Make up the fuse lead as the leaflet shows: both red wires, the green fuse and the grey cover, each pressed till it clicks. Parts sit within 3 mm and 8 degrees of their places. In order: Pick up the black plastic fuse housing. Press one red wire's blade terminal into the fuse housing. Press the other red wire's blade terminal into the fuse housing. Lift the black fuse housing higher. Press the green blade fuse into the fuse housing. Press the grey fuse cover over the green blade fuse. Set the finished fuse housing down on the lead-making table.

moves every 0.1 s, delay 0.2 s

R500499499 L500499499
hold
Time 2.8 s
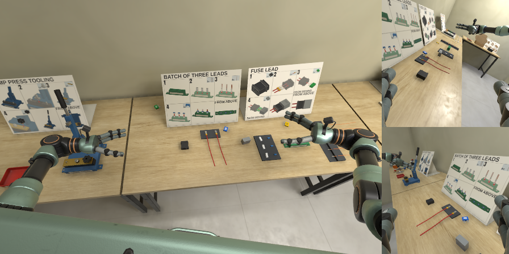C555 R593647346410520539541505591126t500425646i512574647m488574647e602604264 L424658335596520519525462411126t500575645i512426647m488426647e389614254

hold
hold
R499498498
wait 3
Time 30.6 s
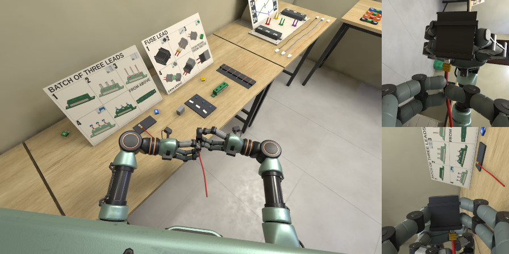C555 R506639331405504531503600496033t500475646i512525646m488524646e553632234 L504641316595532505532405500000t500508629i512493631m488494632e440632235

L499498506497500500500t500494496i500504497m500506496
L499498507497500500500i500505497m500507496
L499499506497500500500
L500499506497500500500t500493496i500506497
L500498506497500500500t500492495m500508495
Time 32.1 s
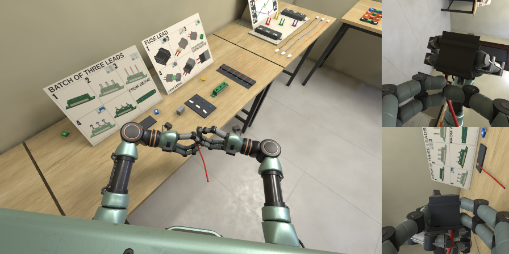C555 R506639332405504532503600497033t500475645i512525646m488524646e552632234 L503641322595532500532406513000t500507629i512493631m488494631e439632243

L500496506495500500500m500512492
L499498506499500500500t500488491i500511493m500513492
L499501507507499500500t500487491
L500500507505499500500t500487490i500512492
L500498507499500500500t500486490m500514491
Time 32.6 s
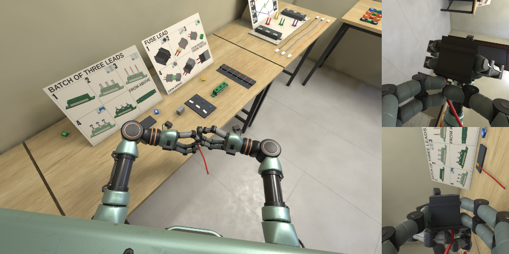C555 R506639332405504532503600497033t500475645i512526646m488525646e552631234 L503641323595532502532406510000t500507629i512493631m488494631e439632244

L500497507497500500500t500486489i500513492
L500498506
hold
Lt500485488i500514491m500515490
L500498504
L500498499t500489491i500510493m500510492
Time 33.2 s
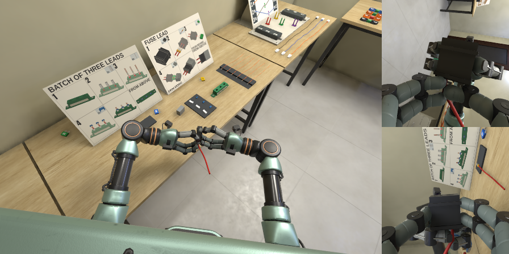C555 R506639332405504532503600497033t500476645i512526646m488525646e552631234 L503641324595532501532406510000t500507629i512493631m488494631e439632244

L500497492t500500497i500500497m500499497
L500497492t500509500i500492499m500491499
L498496495t500511501i500491500m500490500
L492496498500500501500t500510502i500492501m500491500
Rt500524490i500479493m500483494 L484496498500499502500t500504501i500496501m500495500
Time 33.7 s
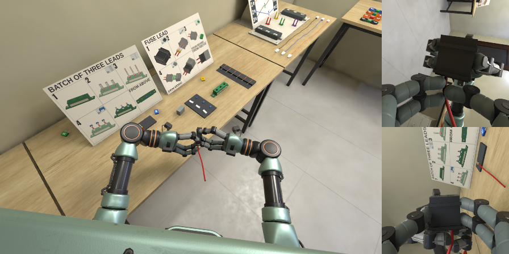C555 R505639331405504531503600496033t500475645i512526646m488524646e552632234 L503640321595532502532406510000t500509628i512491629m488491630e439632242

Rt500520492i500482495m500486496 L474497500499496504500m500499500
L466500504498493508500
L458507512497488515500
L454512518497484520500
L452517523496482523500
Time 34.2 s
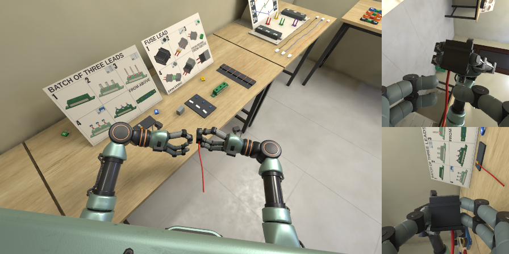C555 R506639331405504531503600496033t500475645i512526647m488525646e553632233 L493639322592538507537408513017t500517630i512484630m488483630e428632241

L453518525496481524500
L454519526496480525500
L455519526497480525500
L455519526496480525500
L456520526496480525500
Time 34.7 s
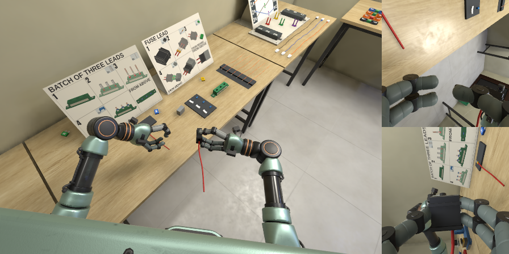C555 R506639331405504531503600496033t500475645i512526647m488525646e553632234 L469649334565571527562430535016t500517630i512484631m488484630e414628243

L460519524496481524500
L464518522496483522500
L469515519497486519500
L475513515498488515500
L483509510498492511500
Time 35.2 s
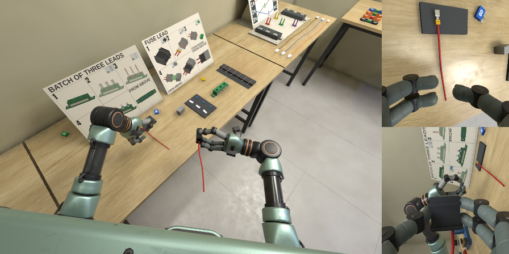C555 R506639331405504531503600496033t500475645i512526647m488525646e553632233 L446659348520591536569461561016t500517630i512484631m488484630e421629252

L490505506499495507500
L496501502500497504500
hold
hold
hold
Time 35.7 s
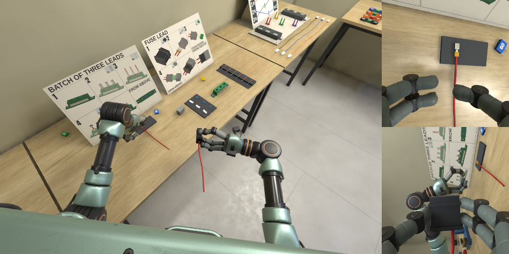C555 R506639330405504531503600496033t500475645i512526647m488525646e553632233 L436664353499594535565474571016t500517630i512484631m488484630e427629256

hold
hold
L501499499
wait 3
L501502502498500500500
L501505505495501500500
L502510510490501500500
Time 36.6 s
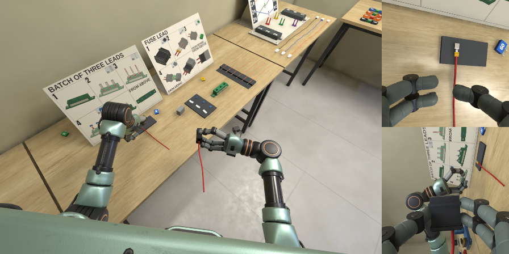C555 R506639331405504531503600496033t500475645i512526647m488525646e553632233 L437664353499594535565474571016t500517630i512484631m488484630e427629256

L503514513487501500500
L505517517485501499500
L505518517484501499500
L504517514486501500500
L503515510490500500500
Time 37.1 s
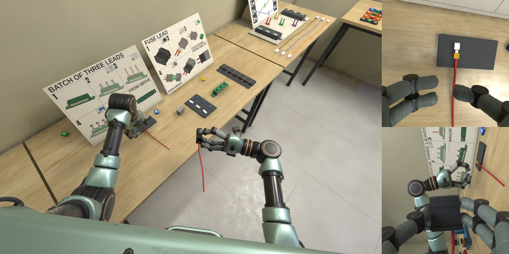C555 R506639331405504531503600496033t500475645i512526647m488525646e553632233 L438670359499598518566487574016t500517630i512484631m488484630e431625270

L502514505494500500500
L501513503496500500500
L501511501
L501508500
L500504499
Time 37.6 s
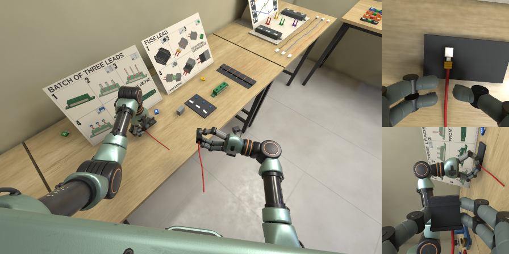C555 R506639330405504531503600496033t500475645i512526647m488525646e553632233 L439679363500600500567500575016t500517630i512484631m488484630e434618283

hold
hold
Li500500501
Lt500495500i500504501m500504500
L500500498m500505500
Lt500495500i500504501m500505500
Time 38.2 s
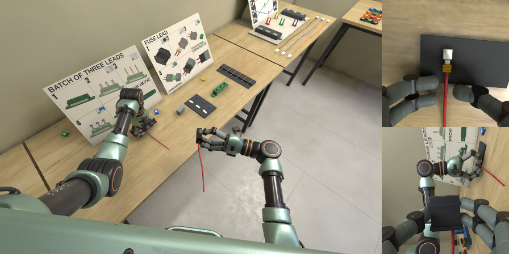C555 R506639330405504531503600496033t500475645i512526647m488525646e553632233 L439681364500600500567500575016t500517630i512484630m488484630e435618284

L500501498t500496500i500505500m500505500
Lt500497500m500505500
Lt500497500i500504501m500505500
Lt500496500i500504501m500505500
Lt500496500m500505500
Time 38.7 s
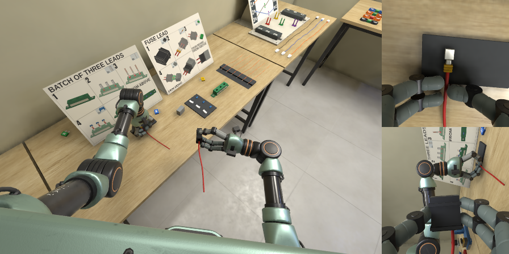C555 R506639331405504531503600496033t500475645i512526647m488525646e553632233 L439681363500600500567500575002t500510630i512491629m488491631e435618284

Lt500501499i500499501m500506499
Lm500506499
Lt500496497i500502499m500504497
Lt500494497
hold
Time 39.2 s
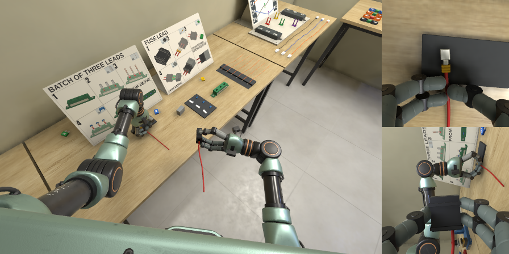C555 R506639331405504531503600496033t500475645i512526647m488525646e553632233 L439681363500600500567500575000t500511630i512492629m488496632e435618284

hold
L501497499
L501493499
L500487499
L500483499
